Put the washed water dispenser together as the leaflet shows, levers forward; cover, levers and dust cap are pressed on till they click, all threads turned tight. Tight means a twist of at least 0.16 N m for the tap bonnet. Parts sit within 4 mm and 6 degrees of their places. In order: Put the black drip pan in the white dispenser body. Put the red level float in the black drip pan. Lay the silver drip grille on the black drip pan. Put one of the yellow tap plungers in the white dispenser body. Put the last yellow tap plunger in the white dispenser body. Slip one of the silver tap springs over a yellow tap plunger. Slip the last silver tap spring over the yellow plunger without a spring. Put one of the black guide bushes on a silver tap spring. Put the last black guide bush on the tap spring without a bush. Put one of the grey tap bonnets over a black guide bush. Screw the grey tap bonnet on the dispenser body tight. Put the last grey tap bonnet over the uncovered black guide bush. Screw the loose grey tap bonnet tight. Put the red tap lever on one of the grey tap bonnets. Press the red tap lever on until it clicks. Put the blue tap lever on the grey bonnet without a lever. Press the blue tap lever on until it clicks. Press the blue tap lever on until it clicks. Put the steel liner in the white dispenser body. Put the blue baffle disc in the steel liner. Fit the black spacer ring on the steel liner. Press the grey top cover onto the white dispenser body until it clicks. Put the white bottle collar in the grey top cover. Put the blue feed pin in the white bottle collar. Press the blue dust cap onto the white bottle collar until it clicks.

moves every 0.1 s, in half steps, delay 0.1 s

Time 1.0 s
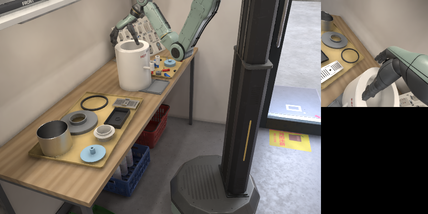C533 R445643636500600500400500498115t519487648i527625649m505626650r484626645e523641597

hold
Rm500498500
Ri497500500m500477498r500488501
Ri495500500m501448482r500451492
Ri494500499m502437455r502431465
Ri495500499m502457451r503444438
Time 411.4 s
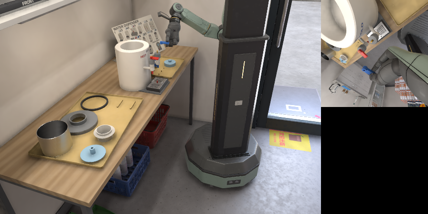C533 R506645639482500402500600500000t520543648i522567650m508554576r487552567e597651686

B500500537
B500500525
B500500511
R500500502
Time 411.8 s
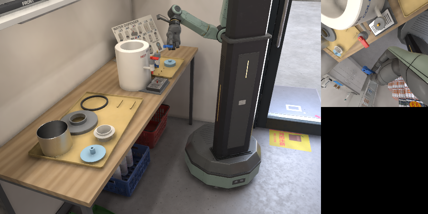C533 R510645625496500400500600500000t520543648i522567650m508554576r487552567e595651685

hold
hold
hold
R502524512510500502500
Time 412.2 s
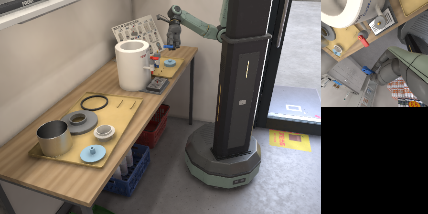C533 R511646625496500400500600500000t520543648i522567650m508554576r487552567e595651685

R503552526522498503500
R503574534536498503500
R503584538548498505500
R505584540556498506500
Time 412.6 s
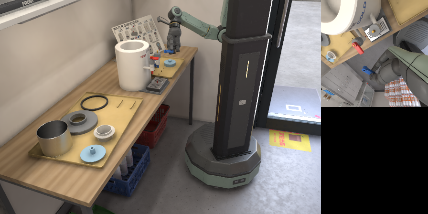C533 R511654629497512401498599512000t520543648i522567650m508554576r487552567e596651685

R505580542560498508500
R505574544562498508500
R505568548564498508500
R505560550564498508500
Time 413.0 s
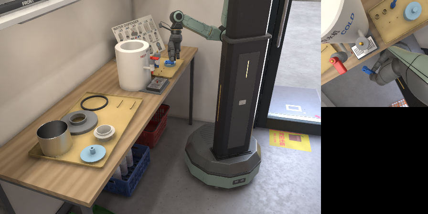C533 R512677640497556417492582556000t520543648i522567650m508554576r487552567e599652684

R503554554564498508500
R504548558564498508500
R506540564564498508500
R506536572566498508500
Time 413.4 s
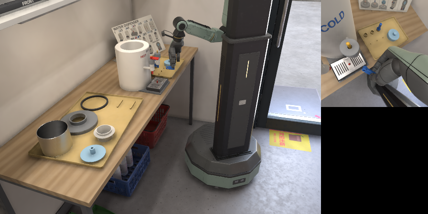C533 R513690654495588453487546588000t520543648i522567650m508554576r487552567e601652684

R506530580568498508500
R504522586568498508500
R500516592568496510500
R497512596566496510500
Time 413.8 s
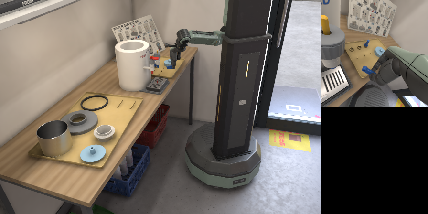C533 R514698674490600501484498599000t520543648i522567650m508554576r487552567e604652685

R492514590556498508500
R490520580546498507500
R490532556536498505500
R491542532526498505500
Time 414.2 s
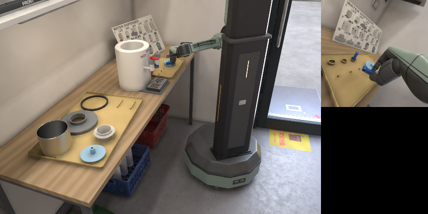C533 R513700693486591538483460590000t520543648i522567650m508554576r487552567e606652686

R494538514514500504500
R498532504
R500518500
hold
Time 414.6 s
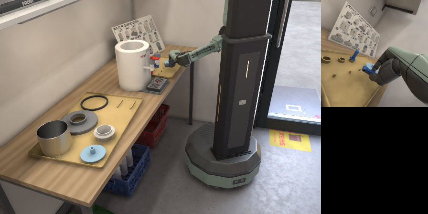C533 R512708700483584552483445582000t520543648i522567650m508554576r487552567e603652684

hold
hold
hold
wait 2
R500510500
